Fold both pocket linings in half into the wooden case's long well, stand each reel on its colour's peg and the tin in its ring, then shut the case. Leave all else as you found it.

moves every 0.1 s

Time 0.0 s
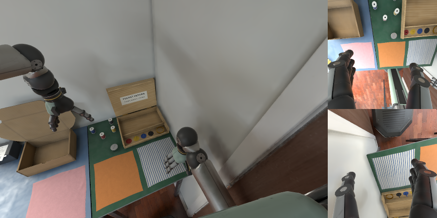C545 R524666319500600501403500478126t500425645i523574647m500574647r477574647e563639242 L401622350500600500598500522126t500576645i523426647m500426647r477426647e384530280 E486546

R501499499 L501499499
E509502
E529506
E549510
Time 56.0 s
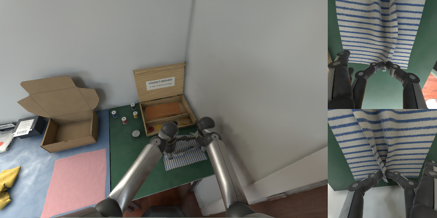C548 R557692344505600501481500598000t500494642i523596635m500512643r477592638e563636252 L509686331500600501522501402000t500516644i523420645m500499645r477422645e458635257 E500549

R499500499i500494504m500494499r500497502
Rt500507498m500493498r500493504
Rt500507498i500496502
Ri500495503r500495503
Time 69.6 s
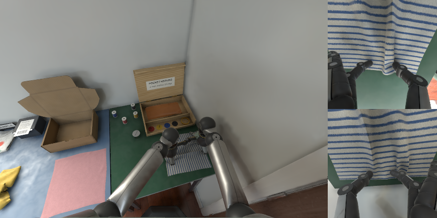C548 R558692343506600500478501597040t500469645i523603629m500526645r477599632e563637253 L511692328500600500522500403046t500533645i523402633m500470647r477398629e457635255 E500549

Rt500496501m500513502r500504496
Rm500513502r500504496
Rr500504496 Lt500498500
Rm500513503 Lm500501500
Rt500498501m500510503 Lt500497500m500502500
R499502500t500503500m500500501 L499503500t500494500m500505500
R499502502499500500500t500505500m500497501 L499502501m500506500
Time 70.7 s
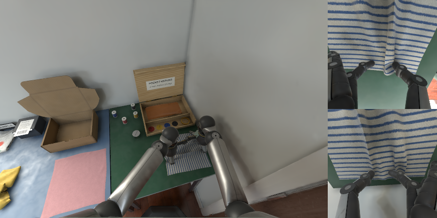C548 R558691345505600499478502597031t500473646i523603629m500521646r477598633e563636254 L511692329500600500522500403040t500532645i523402633m500474647r477398629e457635256 E500549

R499502502t500506500m500497501 L499501501t500499500
R499501502t500502499m500496500 L499501501m500505500
R499501502m500496500 L499501500m500506500
R499502503m500496500 L499502500
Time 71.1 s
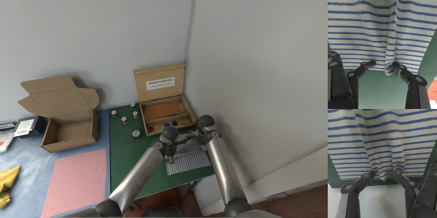C548 R557691346505600499478502597025t500474645i523603629m500517646r477598633e563636255 L511692330500600500522500403036t500532645i523402633m500478647r477398629e457635256 E500549

R499501502m500496501 L499502501m500506500
R499501502m500497501 Lm500506500
R499501502m500496501 L499502500m500506500
R499502502m500496501 L499502500m500503500
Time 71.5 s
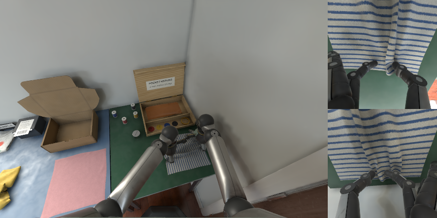C548 R557691347505600500478502597019t500474645i523603629m500511646r477598633e563636257 L510692331500600500522500403033t500532645i523402633m500482647r477398629e457635257 E500549

R499502502m500496501 L499502500t500495499m500507498r500501501
R499501502m500496501 L499502500t500490498i500499499m500512495r500505505
Rm500496500 Lt500487497i500503502m500517493r500506505
Rm500496500 L499501500i500505504r500506505
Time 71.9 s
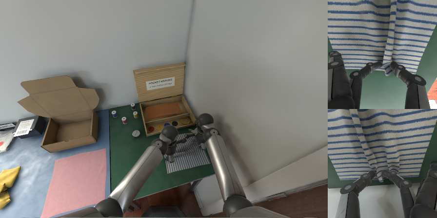C548 R557691348505600500478501598014t500474645i523603629m500506646r477598633e562635258 L510693331500600500522500403013t500526644i523405636m500495642r477402633e458635257 E500549

R500502499m500496500 Lt500490497i500505504m500508497r500506505
Rm500496500 Lt500502502i500491492m500491506r500495495
Rm500499500 L500500499t500501502i500489491m500493506
R500502497t500505499i500498502m500494497r500503497 L500501499t500500503m500496505
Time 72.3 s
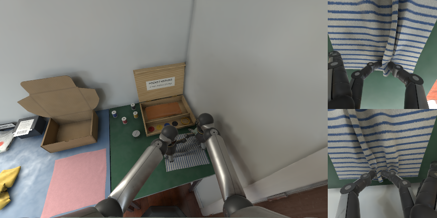C548 R557691348505600500478501598012t500475645i523603629m500504646r477598633e562635258 L510693331500600500522500403011t500521644i523402633m500493645r477402633e458635257 E500549

Rt500509498i500494505m500488494r500500499 Lt500499501m500502501
Rt500511497m500485492r500497503 Lt500498501m500503501
Rt500510497i500494505r500496503 Lt500496500m500504500
Ri500494505m500493497r500496503 Lm500505500
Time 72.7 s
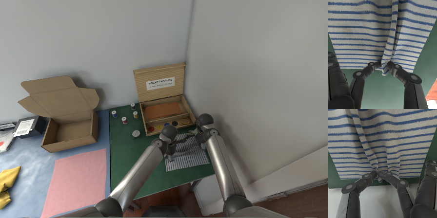C548 R557692348506600499478502598000t500479644i523597634m500496642r477593637e562635258 L510692332500600500522500403009t500520645i523398629m500494647r477402633e458635257 E500549

Ri500494505r500496503 Lt500496500m500500499
Ri500493505r500495503 Lt500495500
Rm500492496r500497502 Lm500499500
Rt500509497r500498501 L500501499t500496500
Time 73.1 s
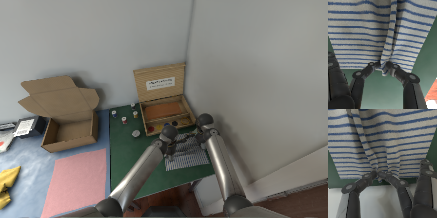C548 R557692348506600499478502598000t500479644i523589640m500496643r477589640e562635258 L510692331500600500522500403005t500516645i523397629m500493646r477402633e458635257 E500549

Ri500497502r500497502 Lt500498500m500504499
Lt500494498i500502502m500511496r500498498
Rr500497502 L500501500500500500500t500490496i500506505m500516492r500501501
Lt500489496i500508507r500504503
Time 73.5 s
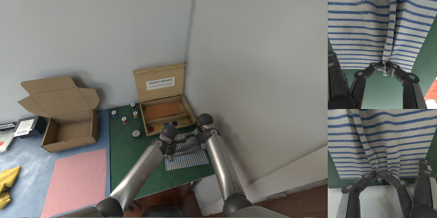C548 R557692348506600499478502598000t500479644i523587641m500496643r477586642e562635258 L510692331500600499522499403000t500515645i523401632m500498645r477404635e458635257 E500549

Li500507506m500512494r500505504
Li500506505r500505504
Ri500501499r500501499 Li500506504r500505504
Li500505503r500503502
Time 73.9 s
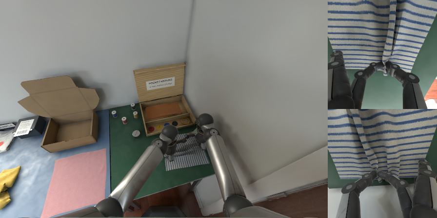C548 R557692348506600499478502598000t500479644i523587641m500496643r477585642e562635258 L510692331500600499522499403000t500515645i523409639m500498645r477410639e458635257 E500549

Ri500499500r500500499 Li500503502
Ri500497501r500498501 Li500505503r500501500
Ri500496502r500496502 Li500506503
Ri500495502r500495503 Li500504502
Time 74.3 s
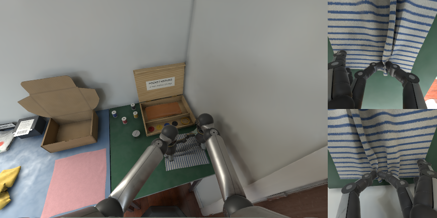C548 R557692348506600499478502598000t500479644i523584642m500496643r477583643e562635258 L510692331500600499522499403000t500515645i523415642m500498645r477415643e458635257 E500549

Ri500495502r500496502 Li500504502
Ri500495502 Li500504502
Ri500496502
Rr500499500 Li500504502
Rr500499500
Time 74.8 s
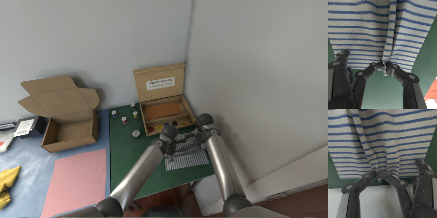C548 R557692348505600499478502598000t500479644i523581644m500496643r477579645e562635258 L510692331500600499522499403000t500515645i523420645m500498645r477416643e458635257 E500549

Rr500498500
Li500502500
hold
Li500501500
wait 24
R500499499 L499499500
R500497499 L499497500
